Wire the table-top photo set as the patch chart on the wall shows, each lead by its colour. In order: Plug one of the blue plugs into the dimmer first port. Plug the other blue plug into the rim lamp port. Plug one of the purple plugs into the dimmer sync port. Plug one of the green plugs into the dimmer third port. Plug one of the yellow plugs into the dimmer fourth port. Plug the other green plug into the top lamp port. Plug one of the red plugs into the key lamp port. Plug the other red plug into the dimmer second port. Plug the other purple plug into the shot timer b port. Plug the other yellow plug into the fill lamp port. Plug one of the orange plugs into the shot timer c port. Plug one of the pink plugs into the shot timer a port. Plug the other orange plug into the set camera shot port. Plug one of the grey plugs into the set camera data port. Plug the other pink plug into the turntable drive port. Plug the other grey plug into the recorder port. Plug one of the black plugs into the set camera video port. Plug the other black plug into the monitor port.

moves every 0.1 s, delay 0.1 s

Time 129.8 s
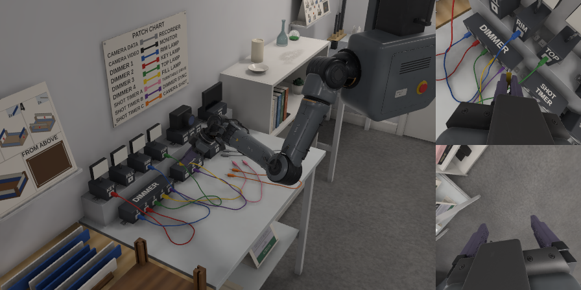C531 R699744773500600500588500547094e743647722 L461750632437577496494500600011e552713566

L465498470500518501500
L467499472500518501500
L468500472500518500500
L467499472500517500500
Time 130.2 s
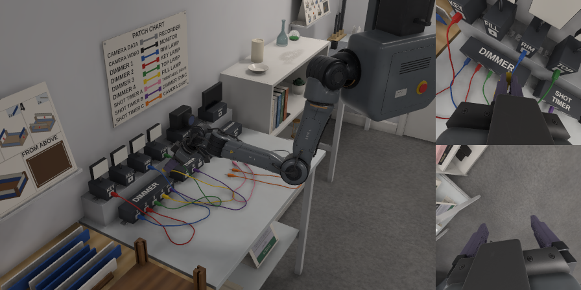C531 R699744773500600500588500547094e743647722 L446749619437576514522500598011e564721580

L467498473500517500500
L468500474500517499500
L469502477500516499500
L475507488500511500500
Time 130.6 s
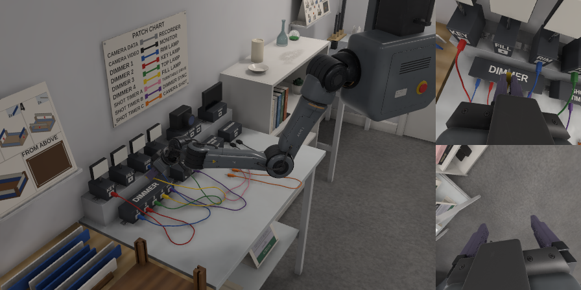C531 R699744773500600500588500547094e743647722 L431749607443577530546500589011e549717585

L483513499500505500500
L489513505
L492507505
L494501502
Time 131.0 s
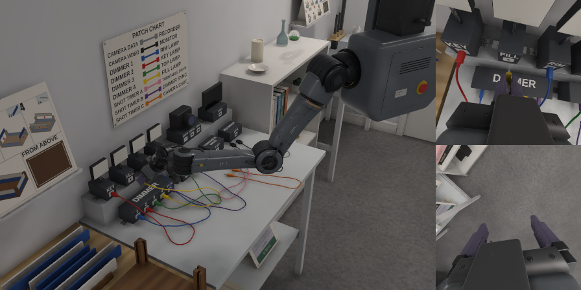C531 R699744773500600500588500547094e743647722 L424754607446577534553500585011e539711582

L498500501
L500500501
hold
hold
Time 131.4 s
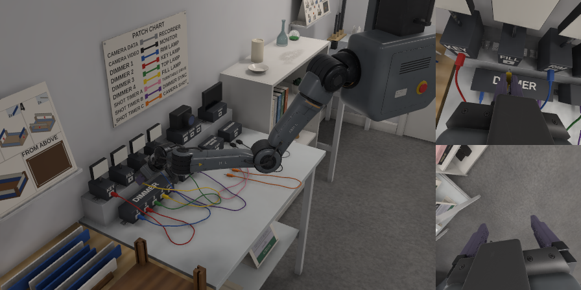C531 R699744773500600500588500547094e743647723 L423754607445577534552500585011e538710582

hold
L495500501
L490500502
L488499503
L490499503
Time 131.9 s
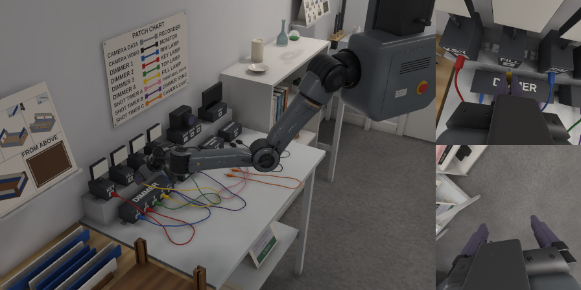C531 R699744773500600500588500547094e743647722 L421754608445577534553500585011e536709583

L492499505500500501500
L491498506
L489496507501500502500
L487495508502500503500
